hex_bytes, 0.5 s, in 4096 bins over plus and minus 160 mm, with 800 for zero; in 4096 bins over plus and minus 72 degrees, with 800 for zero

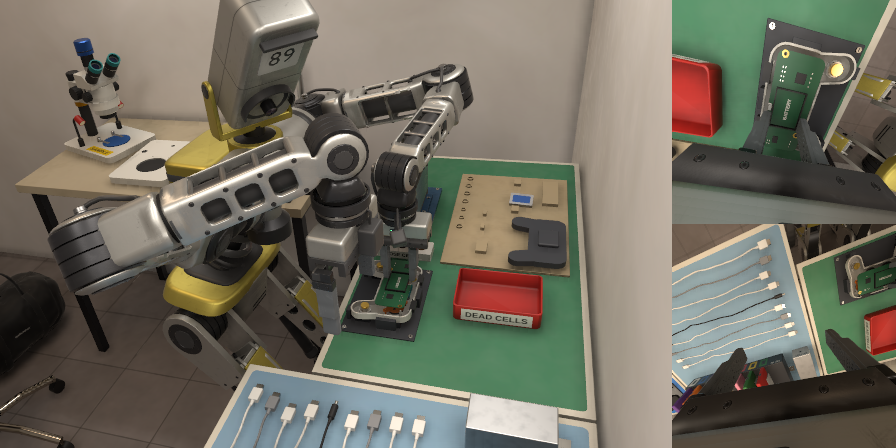R -26 490 588, 0 100 0, 39 0 92, 110. L 57 679 867, 0 100 0, -95 0 30, 37. Base. Camera 738, -5 54 84, 100 9 0

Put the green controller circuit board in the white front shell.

8008008008008008000008067F88588018007F2B0E800800800
